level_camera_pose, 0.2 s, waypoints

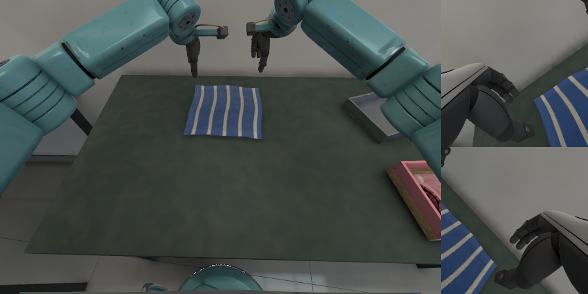R 114 308 536, -2 100 7, -12 -7 99, 53, tips 15 13 125, 21 81 125, 4 81 126. L -78 312 515, -1 100 7, 12 7 -99, 52, tips 15 -13 125, 21 -81 125, 4 -80 126. Base. Head 0 55. Camera 468, 0 82 57, 100 0 0
R529577384498600507488493599053t500500500i500500500m500500500 L481578379499600507512507401052t500500500i500500500m500500500 B500500500 E500500

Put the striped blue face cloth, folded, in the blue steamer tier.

R529581379499600506493494600069t500491500i500507500m500508500 L481583377499600505507505400070t500509500i500491500m500491500
